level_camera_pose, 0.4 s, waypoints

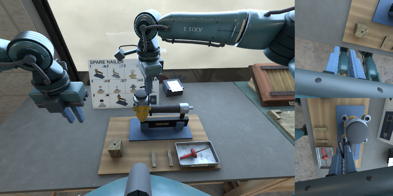R 3 285 359, 0 100 -1, -28 1 96, 4. L -218 304 242, 1 100 1, 100 -1 4, 19. Base. Head -3 42. Camera 592, 0 67 74, 100 0 0
R501571340500600499472501596004 L445576310501600501600499504019 B500500500 E500500

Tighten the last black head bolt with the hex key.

R501570340500600499447501585000 L446576311
